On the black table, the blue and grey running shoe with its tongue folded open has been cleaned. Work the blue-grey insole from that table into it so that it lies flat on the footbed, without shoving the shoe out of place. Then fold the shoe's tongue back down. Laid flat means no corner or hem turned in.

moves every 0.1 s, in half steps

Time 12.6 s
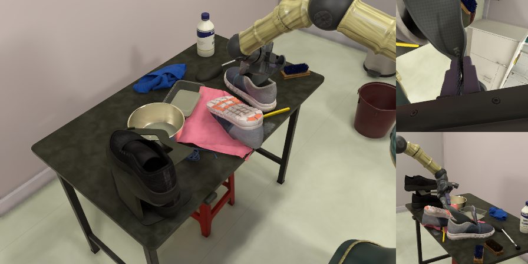C543 R567680520563560549522426563006e576596450

R493540508509506515500
R491538509508508516500
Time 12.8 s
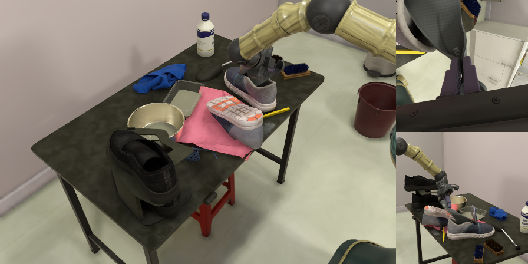C543 R566684521560562550528425560006e575598450

R490536511503512521500
R489532514500514524500
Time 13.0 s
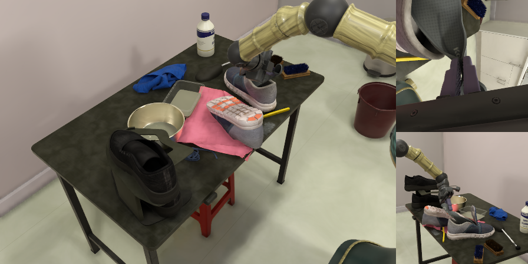C543 R565688522558565548535426557006e576600452

R488530517497516526500
R488528517495520527500
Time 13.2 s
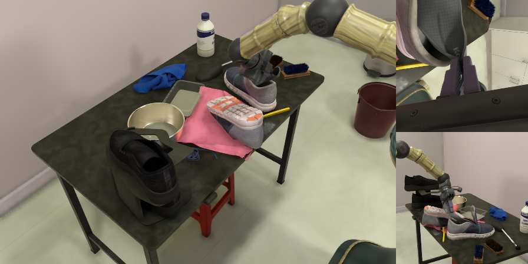C543 R563692524554571544546430556006e577602455

R488526517493520528500
R490522516491520528500
